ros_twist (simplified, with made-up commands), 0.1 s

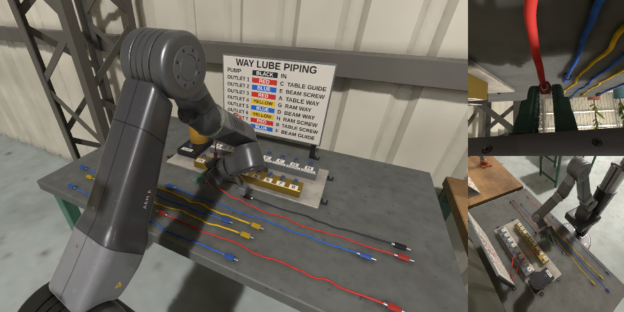R 546 126 848, -6 81 -58, -100 -9 -2, 13. Base. Camera 27 -307 1356, 74 42 -53, 49 -87 0

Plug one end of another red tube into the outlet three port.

twist: {linear: {x: 0.011, y: -0.005, z: 0.070}, angular: {x: -0.40, y: -0.39, z: 0.35}}
gripper: {position: 0.000}
cmd_vel: {linear: {x: 0.000, y: 0.000}, angular: {z: 0.00}}
